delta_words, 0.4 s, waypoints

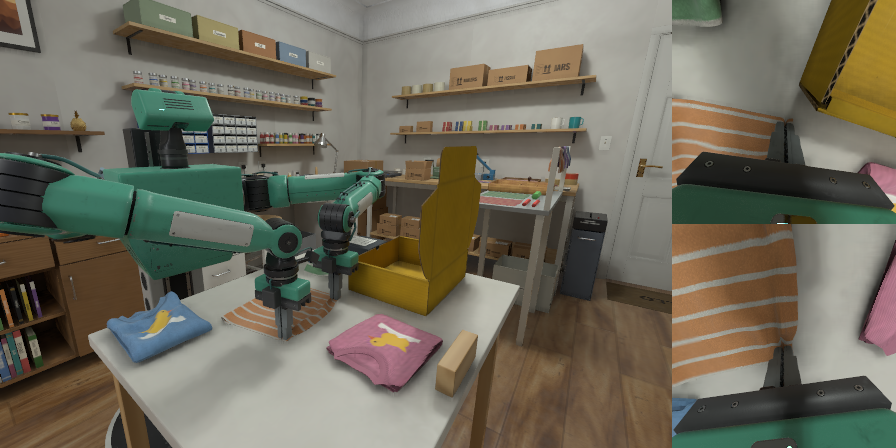R -109 388 594, 1 100 -1, 88 -1 -48, 2. L -2 388 767, -1 100 0, 87 1 -49, 2. Base. Camera 401, 0 25 97, 100 0 0

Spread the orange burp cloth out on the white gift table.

R right 4 up 4 near 8 tipaway 0 open 1 L right 5 up 3 near 6 tipaway 0 close 1 B500500500
